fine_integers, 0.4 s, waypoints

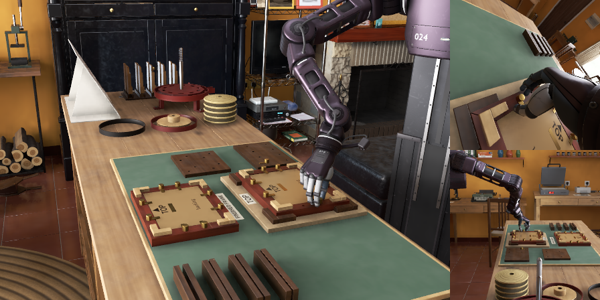R 506 -66 56, 1 0 -100, 99 13 1, 28, tips 13 18 104, 20 60 105, 6 57 105, -9 34 51, -19 34 47. Base. Camera 1423 482 568, -68 -64 -35, -69 72 2
50569,-6603,5607,20756,23541,65,2768,1268,1808,10416,1984,6005,10494,583,5668,10525,-864,3394,5143,-1853,3407,4699,0,0,0

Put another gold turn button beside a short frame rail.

50600,-6552,6098,20747,23538,79,1815,1282,2574,10329,1998,5771,10517,483,5372,10420,-860,3447,5296,-1835,3419,4761,7,-14,0
